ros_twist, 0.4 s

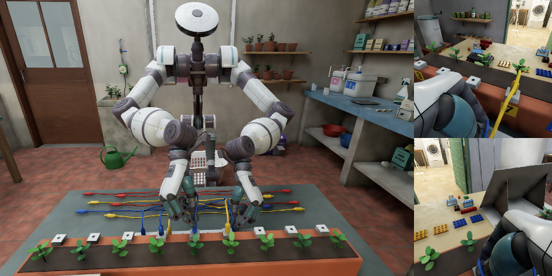R 994 -31 163, 26 42 -87, 77 -64 -8, 0, tips 20 49 154, 24 69 155, 9 55 89. L 932 110 80, 27 -42 -87, -77 -64 7, 0, tips 22 -48 154, 25 -69 155, 9 -54 89. Base. Camera 1458 -15 602, -92 5 -39, 5 100 0

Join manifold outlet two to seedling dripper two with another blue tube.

right_twist: {linear: {x: 0.000, y: 0.000, z: 0.000}, angular: {x: 0.00, y: 0.00, z: 0.00}}
right_gripper: {position: 0.000}
right_thumb: {thumb_x: 0.000, thumb_y: 0.000, thumb_z: 0.000}
right_index: {index_x: 0.000, index_y: 0.000, index_z: 0.000}
right_middle: {middle_x: 0.000, middle_y: 0.000, middle_z: 0.000}
left_twist: {linear: {x: -0.005, y: -0.003, z: 0.057}, angular: {x: 0.00, y: 0.00, z: 0.00}}
left_gripper: {position: 0.000}
left_thumb: {thumb_x: 0.000, thumb_y: 0.000, thumb_z: 0.000}
left_index: {index_x: 0.000, index_y: 0.000, index_z: 0.000}
left_middle: {middle_x: 0.000, middle_y: 0.000, middle_z: 0.000}
cmd_vel: {linear: {x: 0.000, y: 0.000}, angular: {z: 0.000}}
